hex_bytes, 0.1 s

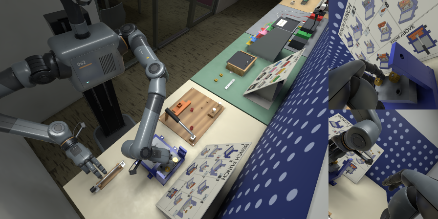R -267 736 221, 37 87 -33, 64 -49 -58, 96, tips 17 -13 122, 29 106 123, 6 107 125, -13 40 67. L 31 816 284, 20 95 23, -98 17 13, 49, tips 17 -3 124, 28 -95 125, 6 -44 75, -13 -40 66. Base. Camera 874, 3 80 59, 100 -4 0

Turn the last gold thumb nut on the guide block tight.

80A8007FC8008008000008008008008008008008008008008008008007B2804816800800800891800800800800800800800800800800800800800800800
